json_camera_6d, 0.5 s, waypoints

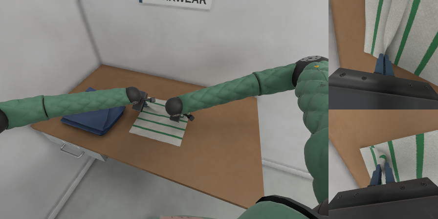R 86 27 882, 18 19 96, -30 95 -13, 11. L -119 -28 929, 18 19 96, -29 95 -13, 2. Base. Head -10 48. Camera 1511, 0 -66 -75
{"right": {"position": [0.086, 0.027, 0.882], "rotation": [0.936, 0.264, -0.231, -0.298, 0.946, -0.129], "gripper": 0.011}, "left": {"position": [-0.119, -0.028, 0.929], "rotation": [0.938, 0.259, -0.231, -0.295, 0.946, -0.134], "gripper": 0.002}, "base": [0.000, 0.000, 0.000], "head": [-0.175, 0.836]}

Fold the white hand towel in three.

{"right": {"position": [0.086, 0.032, 0.885], "rotation": [0.937, 0.263, -0.230, -0.298, 0.946, -0.130], "gripper": 0.007}, "left": {"position": [-0.119, -0.023, 0.933], "rotation": [0.938, 0.259, -0.232, -0.295, 0.946, -0.133], "gripper": 0.002}, "base": [0.000, 0.000, 0.000], "head": [-0.174, 0.836]}
